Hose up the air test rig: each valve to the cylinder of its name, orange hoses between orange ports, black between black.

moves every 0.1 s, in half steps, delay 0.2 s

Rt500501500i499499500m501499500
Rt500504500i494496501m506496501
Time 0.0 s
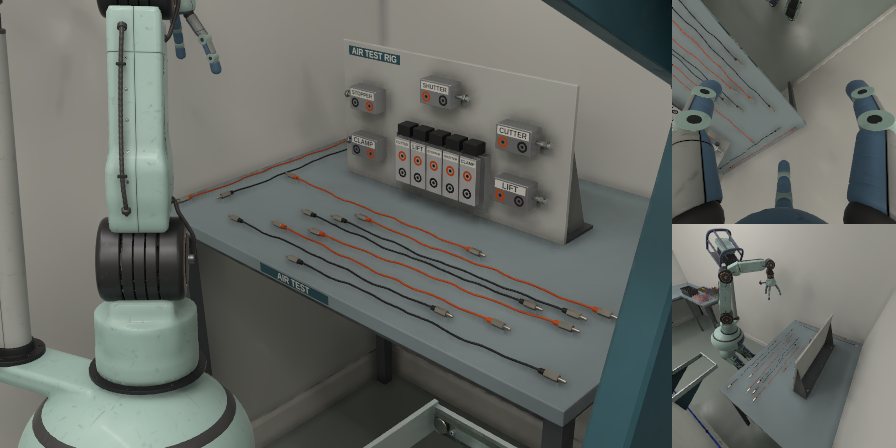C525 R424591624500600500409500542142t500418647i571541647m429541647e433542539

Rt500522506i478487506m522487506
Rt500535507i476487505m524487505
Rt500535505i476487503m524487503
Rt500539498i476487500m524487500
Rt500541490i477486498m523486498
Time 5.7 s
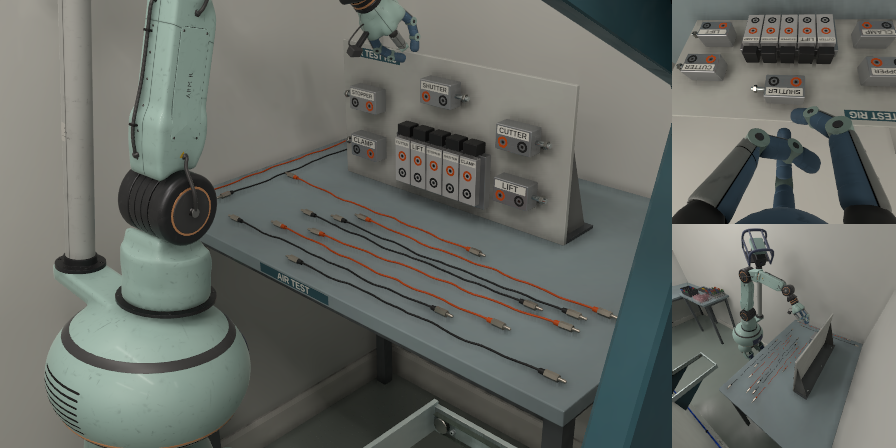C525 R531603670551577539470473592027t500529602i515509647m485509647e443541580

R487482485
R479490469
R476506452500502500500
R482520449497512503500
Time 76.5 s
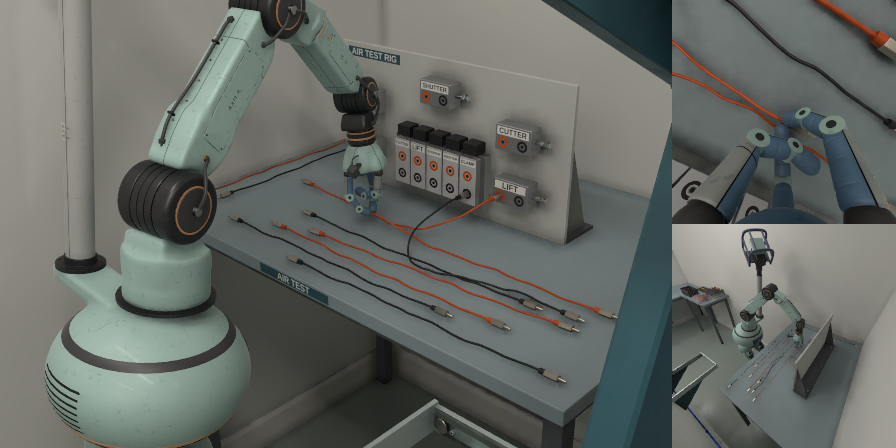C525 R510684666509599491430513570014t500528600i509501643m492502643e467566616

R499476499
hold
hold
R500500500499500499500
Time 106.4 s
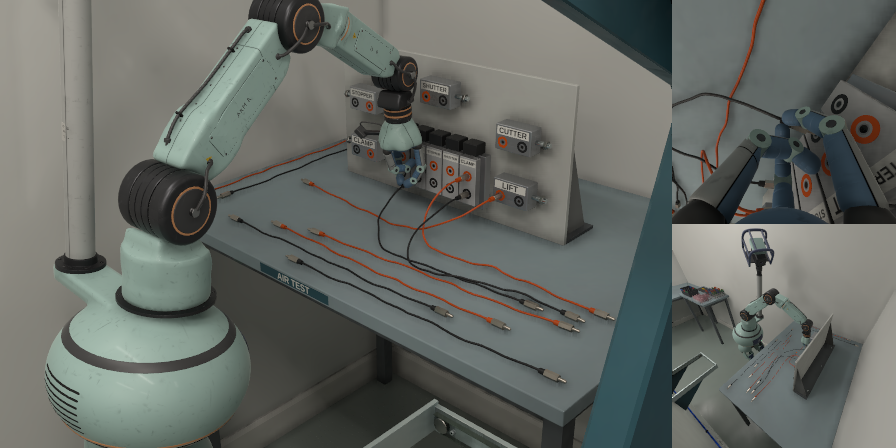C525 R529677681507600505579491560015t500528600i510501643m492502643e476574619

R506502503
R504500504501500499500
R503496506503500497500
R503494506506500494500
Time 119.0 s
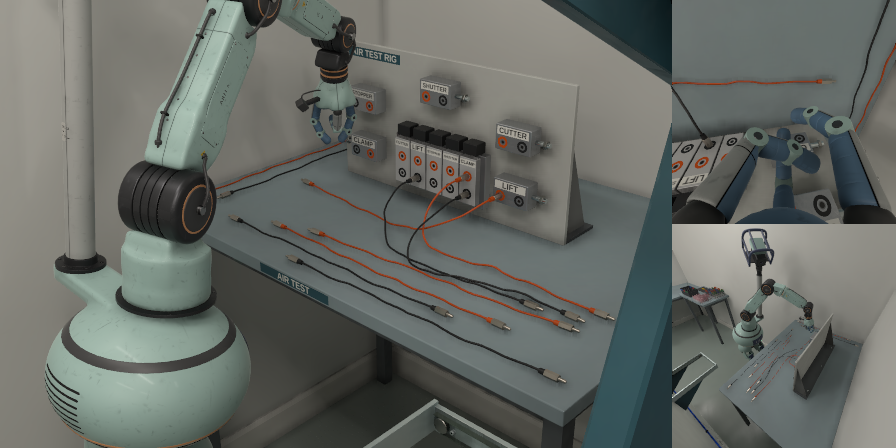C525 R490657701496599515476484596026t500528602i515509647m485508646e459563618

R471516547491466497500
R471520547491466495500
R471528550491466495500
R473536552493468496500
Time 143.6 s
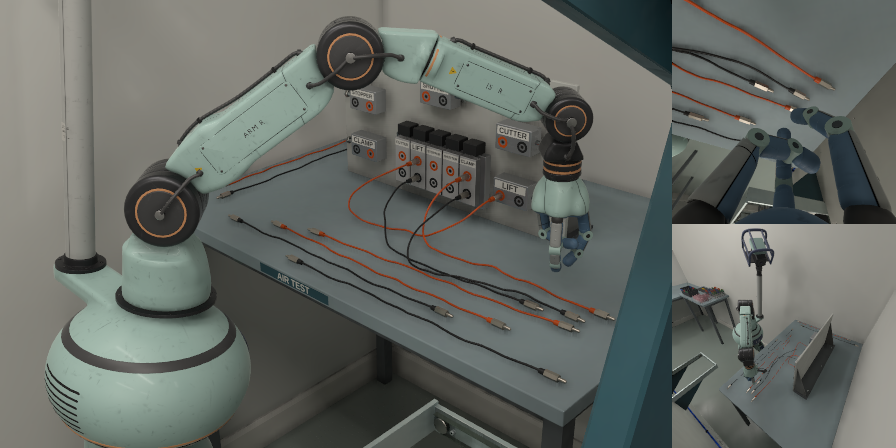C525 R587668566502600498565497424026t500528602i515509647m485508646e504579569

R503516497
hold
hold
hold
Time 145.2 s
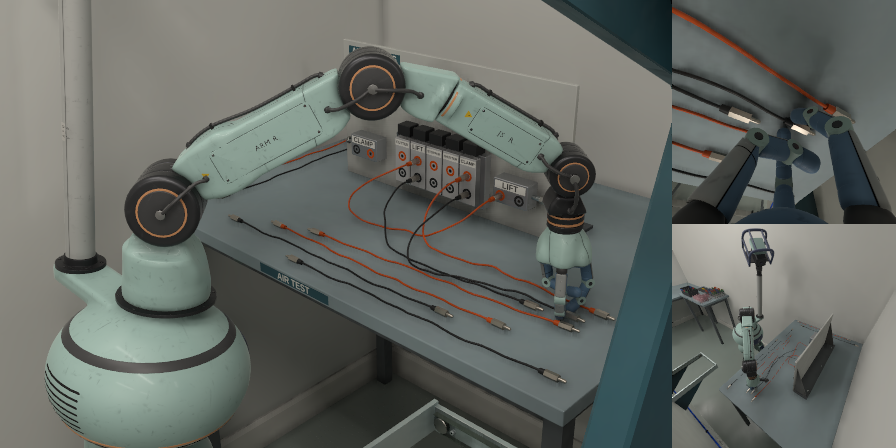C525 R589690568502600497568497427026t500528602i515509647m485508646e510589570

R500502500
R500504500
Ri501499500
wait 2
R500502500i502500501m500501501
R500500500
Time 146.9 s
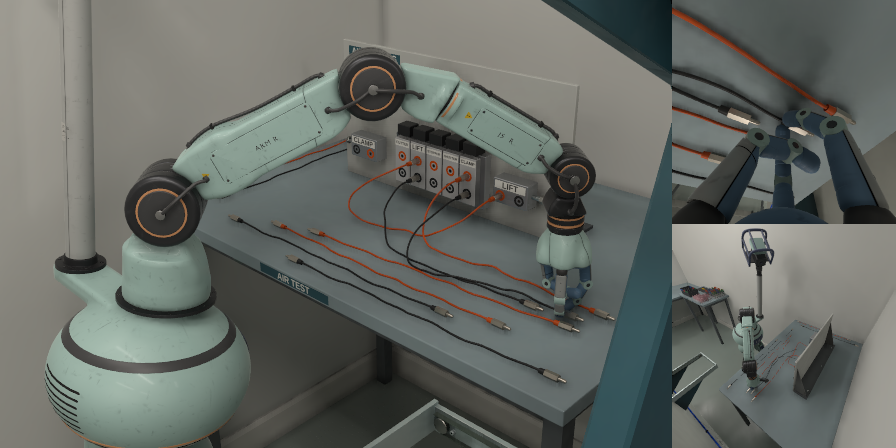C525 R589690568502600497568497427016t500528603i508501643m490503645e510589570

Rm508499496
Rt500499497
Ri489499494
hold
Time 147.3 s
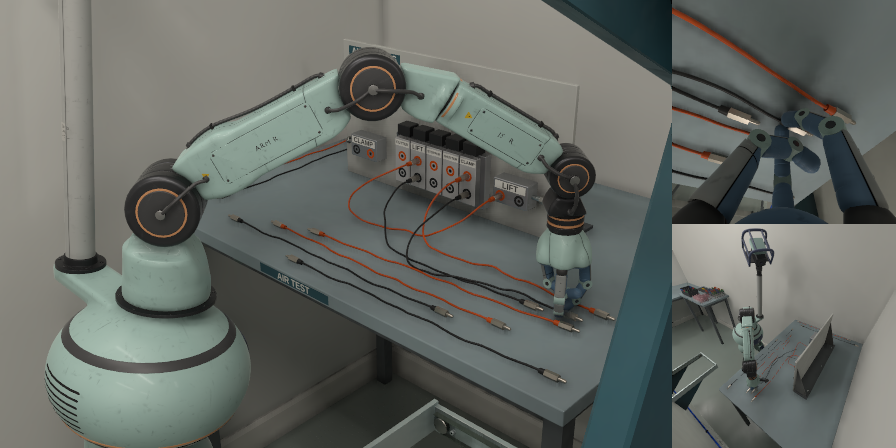C525 R589690568502600498568497427016t500528602i508501642m489503645e510589570

hold
R500500500506500506500
R501502499513500512500
R501504496517500517500
R503504494517500514500
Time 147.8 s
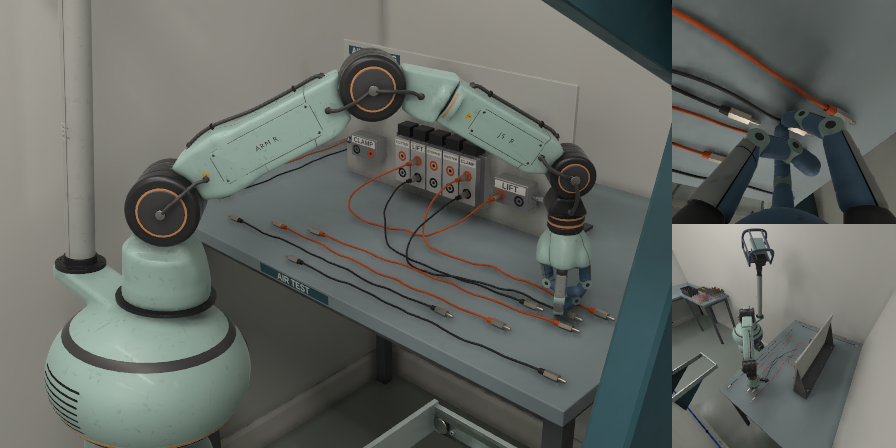C525 R589690568499600500568501427015t500527600i508501642m489503645e511592569

R503502497512500508500
R500498500
R500490500
R500478500
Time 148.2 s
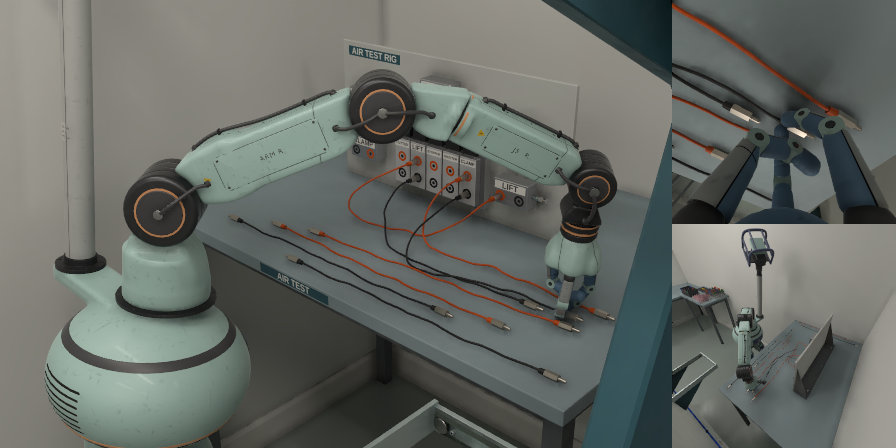C525 R589690568491599510567514427015t500527600i508501642m489503644e514597565

R500470500
R500464500
R500462500
R500462500
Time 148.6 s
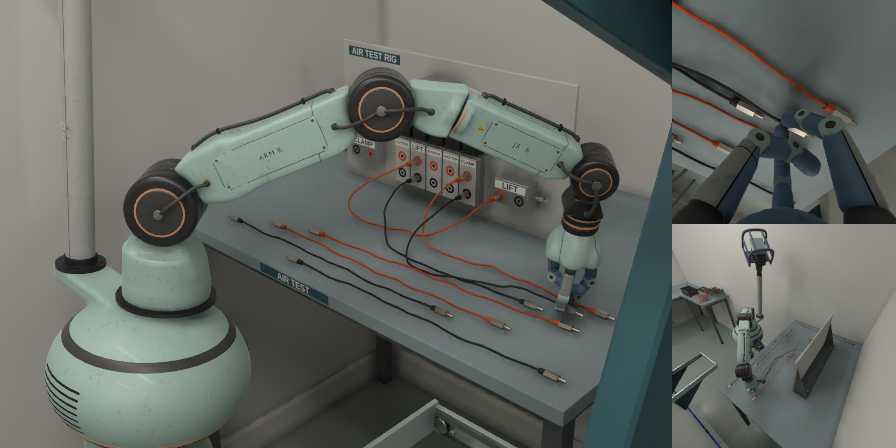C525 R589685568491599511567514427015t500527600i508501642m489503644e513594565

R499478499499500501500
R500494500
hold
hold
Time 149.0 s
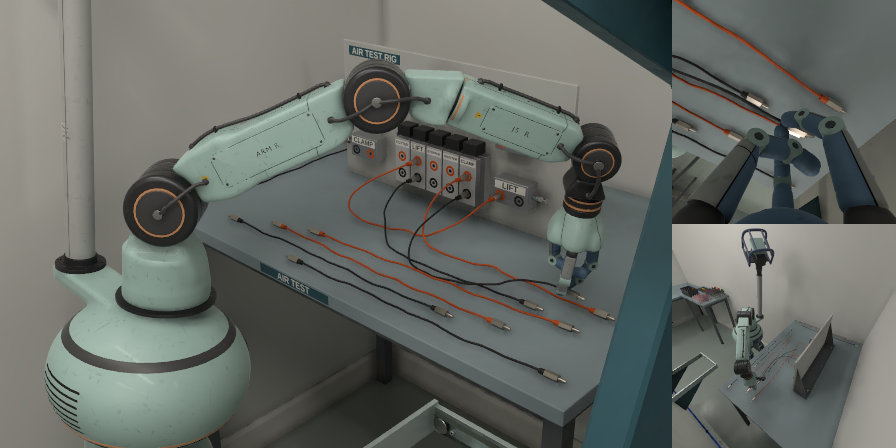C525 R589679568490599510567514427015t500527600i508501642m489503644e512592566

R472496498500496500500
R445494497499490499500
R424490499499486499500
R412488505499484499500
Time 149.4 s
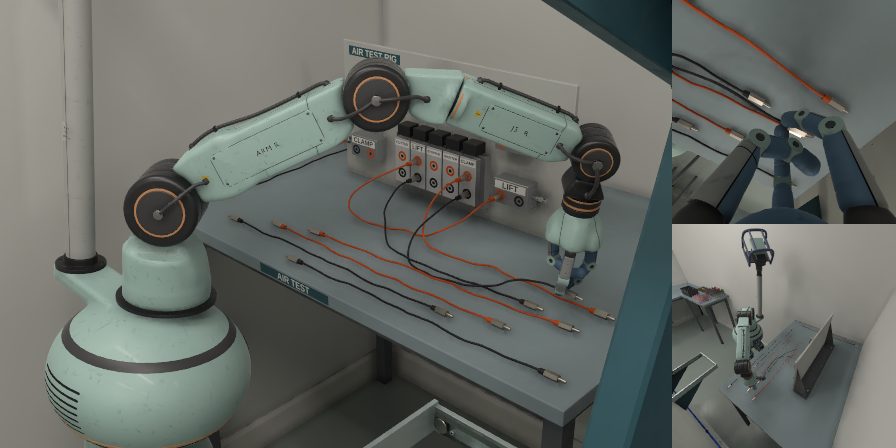C525 R585678567490599510569514429015t500527600i508501642m489503644e508585566

R404484511499480499500
R401482519499478499500
R400482529497476500500
R403480538497474500500
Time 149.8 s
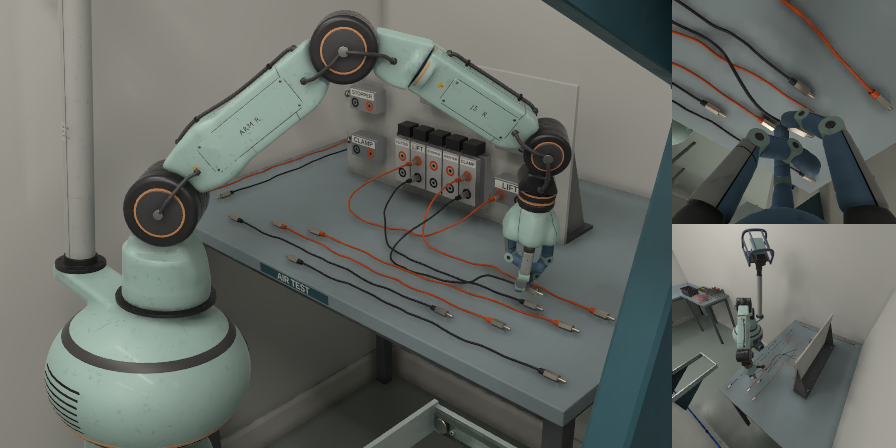C525 R566676569491599507578511439015t500527600i508501642m489503644e494567570

R408480547499474499500
R411480556499472499500
R417480561499472499500
R422480567499470499500
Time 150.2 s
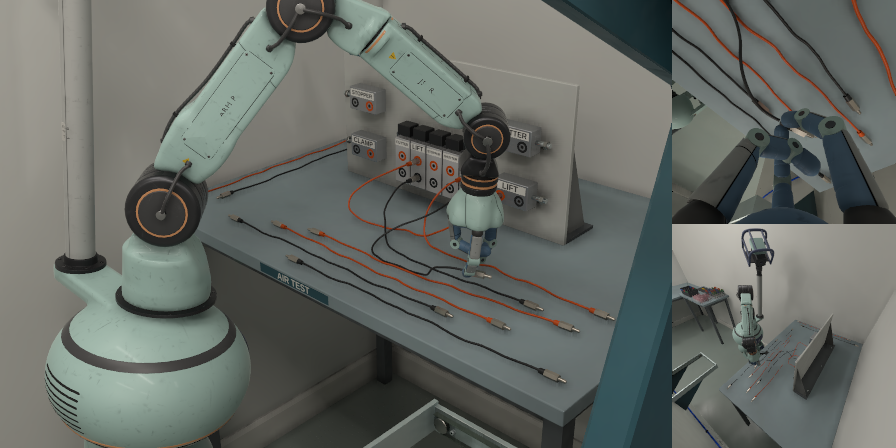C525 R544671577493600504589509455015t500527600i508501642m489503644e478555576

R428480572499470499500
R432480579500470497500
R437482583500468497500
R440482586500468497500
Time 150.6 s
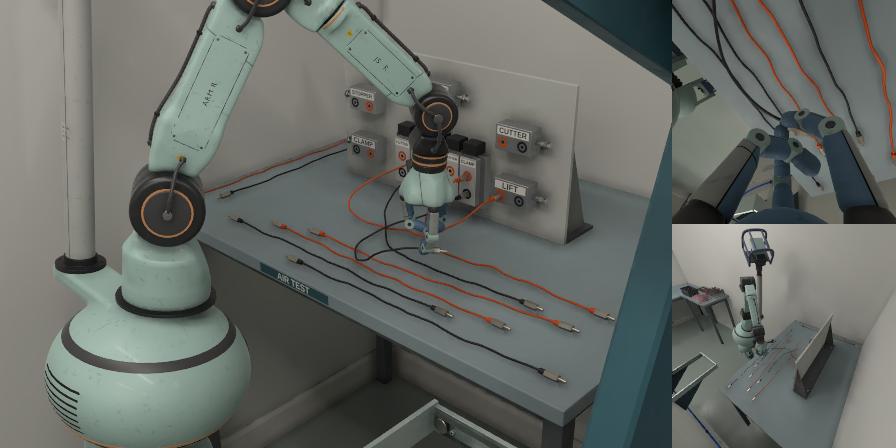C525 R527667592495600501597506476015t500527600i508501642m489503644e464548580

R443484589500468497500
R447486590500468497500
R451486594503468497500
R455488593503470497500
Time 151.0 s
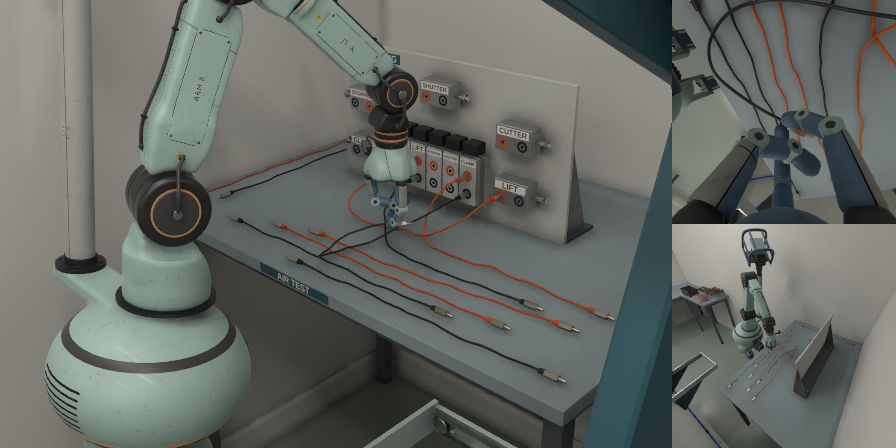C525 R514663611498600499600502501015t500527600i508501642m489503644e455545583

R458490593503470497500
R460490597503470497500
R460492600503470497500
R464494598503472497500
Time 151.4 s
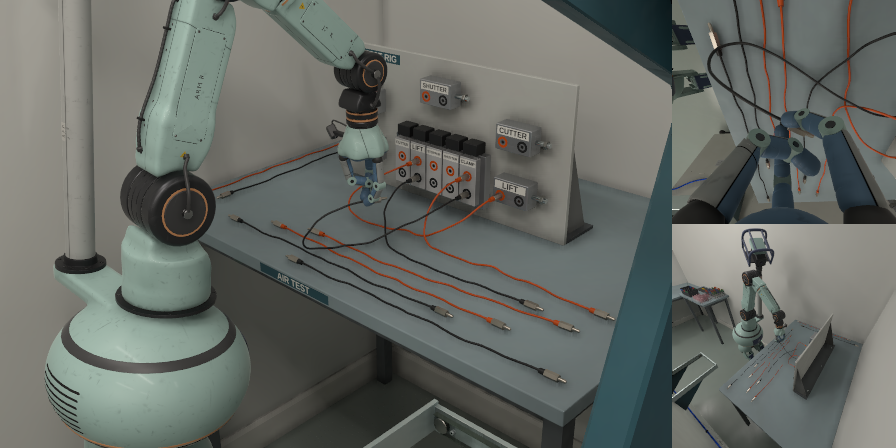C525 R504661632501600500597499525015t500527600i508501642m489503644e452545587

R467494601503472497500
R470496601503474497500
R471500603503476497500
R474502602504476498500
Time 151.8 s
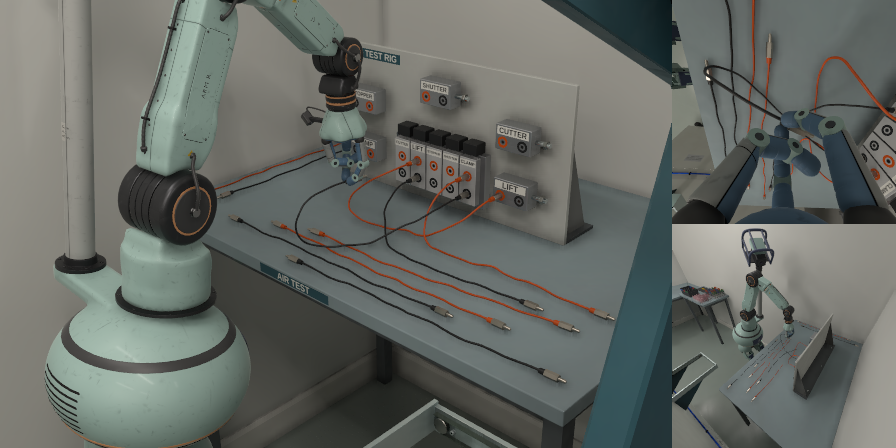C525 R496659654504600501589496545015t500527600i508501642m489503644e453548596

R477504602503478500500
R481506601501480499500
R484510604503484497500
R488514602504488498500
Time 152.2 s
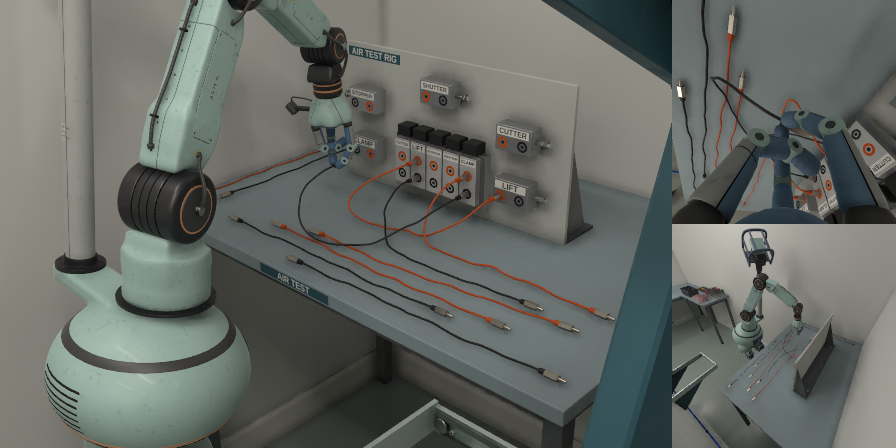C525 R490660676505600503580495559015t500527600i508501642m489503644e455555609

R494518596
R498522592
R505524579
R507526565
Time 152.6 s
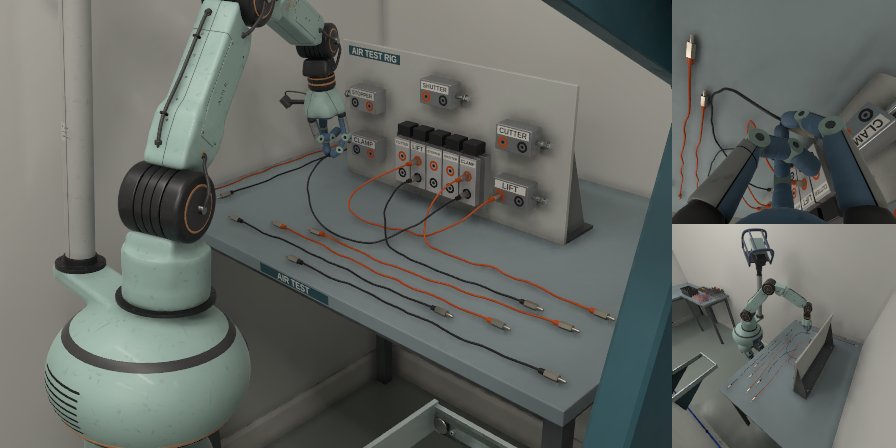C525 R488663699505600504575493565015t500527600i508501642m489503644e457567624

R512528551
R515528539
R515522525
R512516514
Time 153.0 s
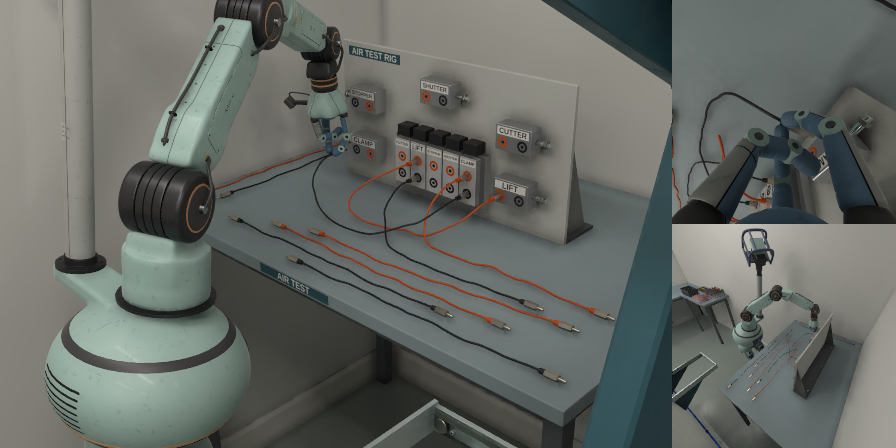C525 R490669712505600504576493565015t500527600i508501642m489503644e459578634

R507508507
hold
hold
hold
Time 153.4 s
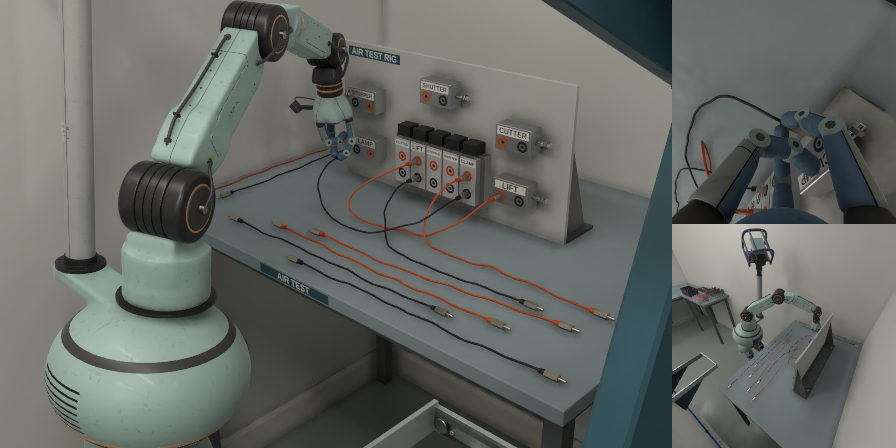C525 R492672715505600504576493565015t500527600i508501642m489503644e460581635

R507494501501496499500
R511492503503494497500t500501501
R511496503503496497500
R509502503t500501502
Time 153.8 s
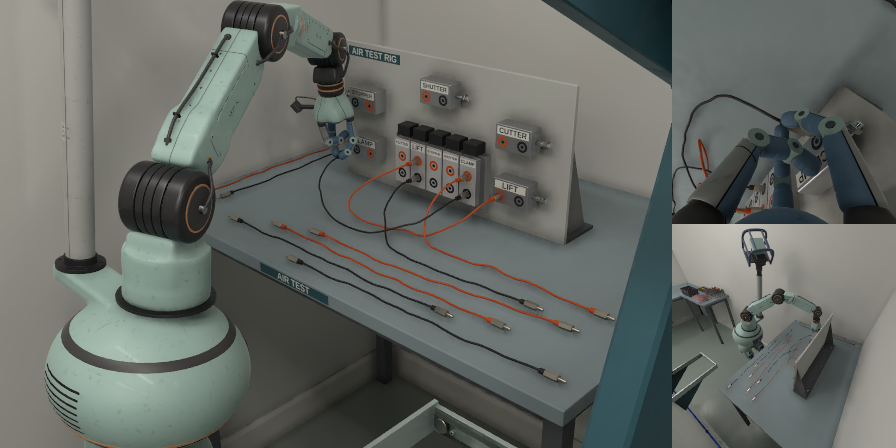C525 R493671716506600506574491567015t500528600i508501642m489503644e460581635

R507504504t500500502
R507506501
R508506500
R507504501
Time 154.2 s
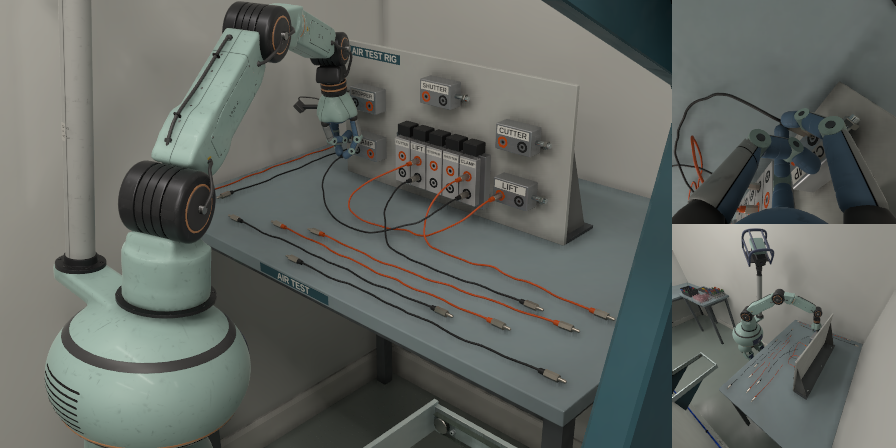C525 R495672716507600506574491567015t500528602i508501642m489503644e461582635

R506504503
R506502503
R506498506501500499500
R504496507503500497500
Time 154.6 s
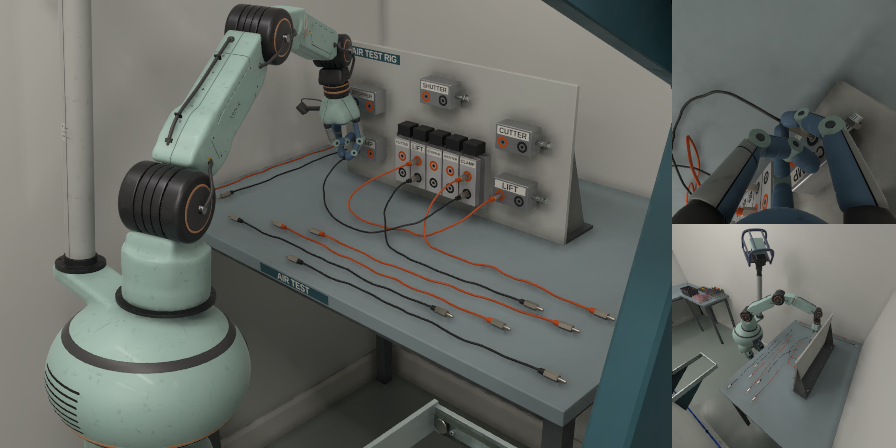C525 R496672716507600506574491567015t500528602i508500642m489502644e462583636

R503496506506500494500
R503494503508500491500
R501492501508500488500
R500492503508500488500
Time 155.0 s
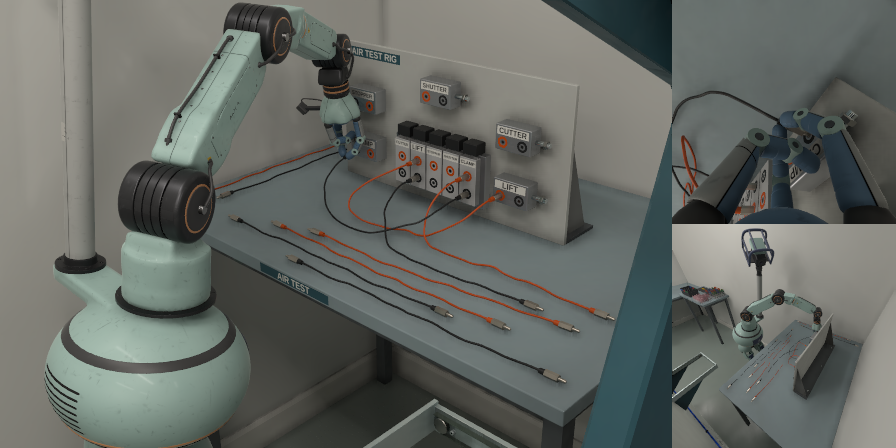C525 R497672717511599510573485567015t500528602i508499642m489500644e461581635

R502492504510500490500
R503492503510500490500
R501494501
hold
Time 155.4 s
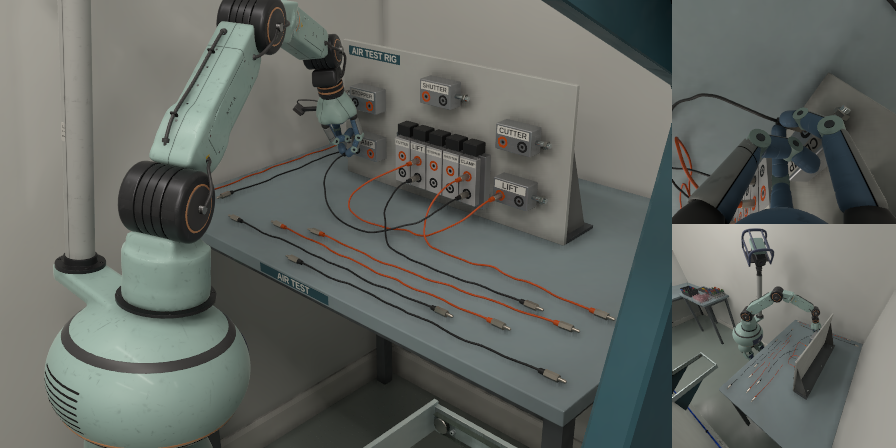C525 R497670717518597516572476565015t500528602i508499642m489499643e459576632

hold
R503502503507500493500
R503502503514500486500
R503500503515500484500
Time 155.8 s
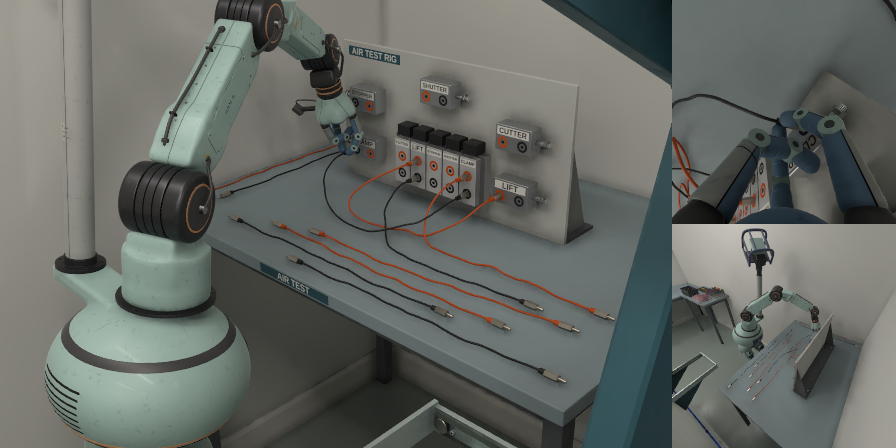C525 R497670718521596519571472565015t500528602i508499642m489499643e458575631

R503500506514500486500
R506500508512500487500
R507498510510498490500
R512498511t500500497
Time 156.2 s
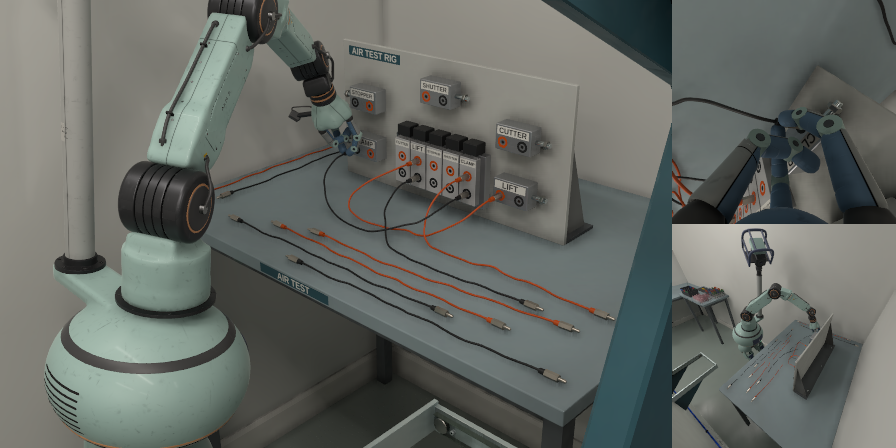C525 R498670718531591528567458561016t500528603i508496641m489497643e456571629

R513498512503500497500
R512500511503500497500t500500498i490506497m509508499
R509500508i491508498m508509500
Rt500500501m508510500
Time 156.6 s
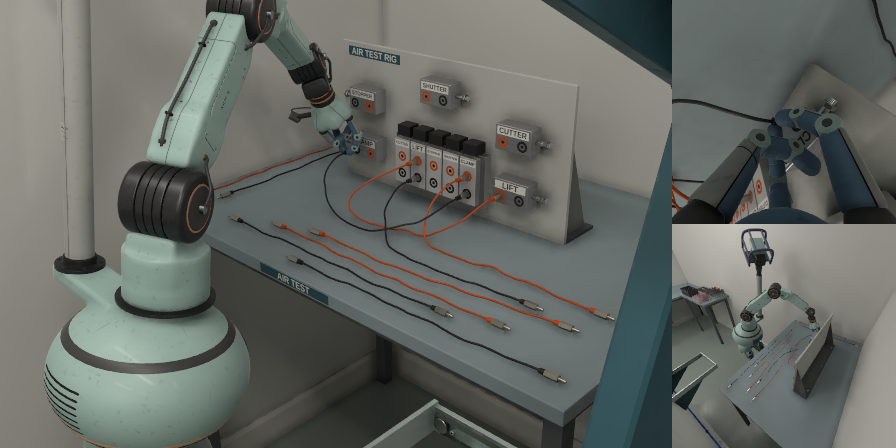C525 R498670719533589530566455561019t500528600i508493640m488494641e456571629

Rt500500502i491509499
hold
R504502504500500500500
R500502500499500501500
R497502497497500503500
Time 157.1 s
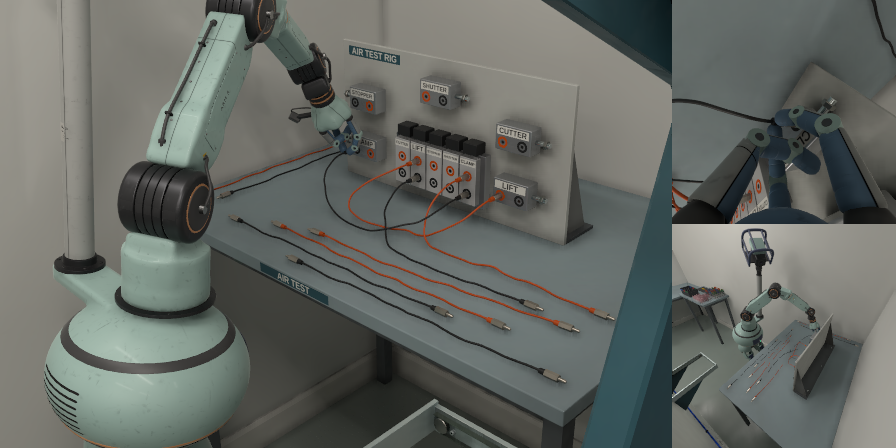C525 R498670719533590530566455561018t500528602i508494640m488495642e456571628

R494502494497500503500
R493502493499500504500
R493502493
R494502494499500501500t500500499i491500496m508501497
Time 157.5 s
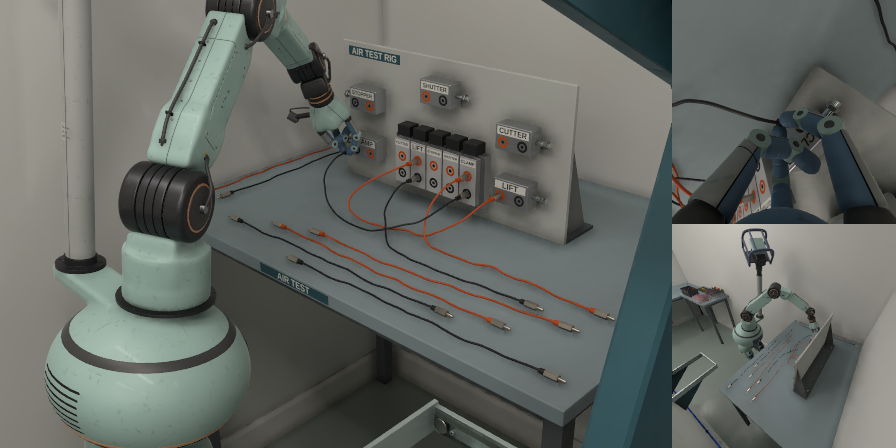C525 R497670717531591528567458561016t500528602i508501643m488502644e456570628

R497500497i491498495m508499497
Rt500500501m509497495
hold
Ri508505501m494504500
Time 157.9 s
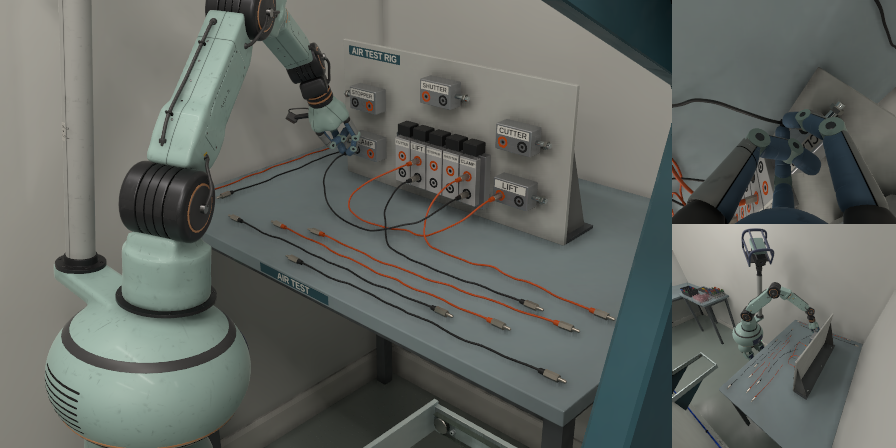C525 R496670717530591528567459562017t500528601i508503643m488505645e455570628

Ri507504499m493504499
Rt500500498i507504499m493504499
R500500500t500500497i508505501m495503500
Ri504503503m500501502
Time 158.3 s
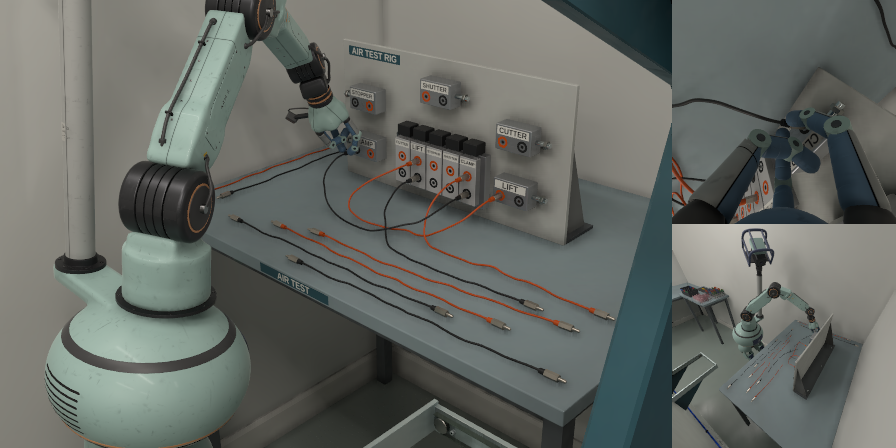C525 R496670717530591528567459562025t500528602i513506642m483508644e455569628

Ri501501503m502500502
Rt500500501i498500503m503500502
hold
Rt500500502m502500501
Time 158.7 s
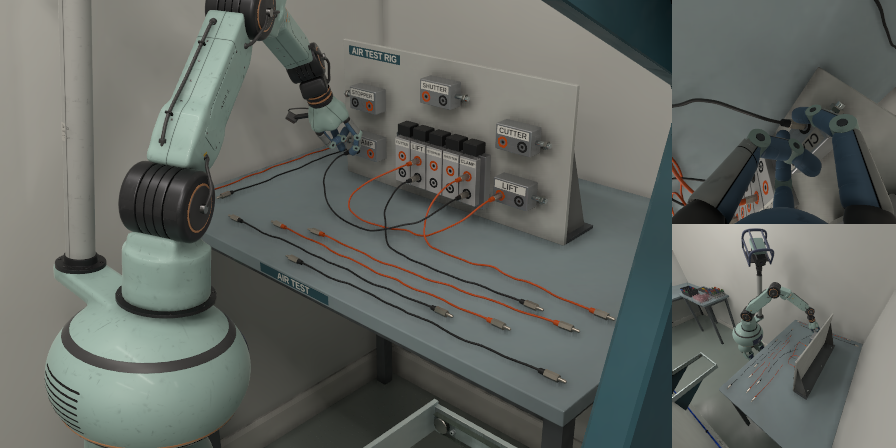C525 R496670717530591528567459562028t500528600i517509646m483509646e455569628

hold
hold
R497504494501498499500t500500501
R494508489503496497500
R493508487503496497500
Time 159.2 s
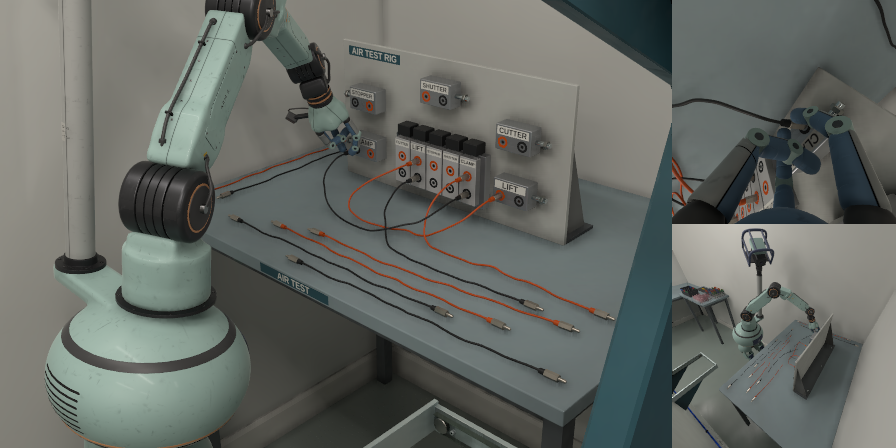C525 R496671716530591528567459562026t500528602i515509647m485509647e455569627

R494508489503498497500
R497506494
R499502499
hold
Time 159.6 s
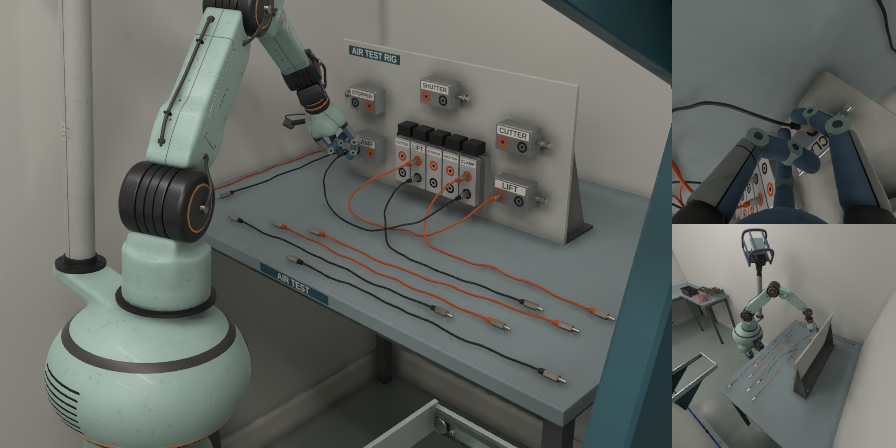C525 R495672714532590530565456562026t500528602i515509647m485509647e455568626

hold
Ri487493494m513492494
Ri486492493m514492493
Ri487493493m513492493
Ri488493493m511494493
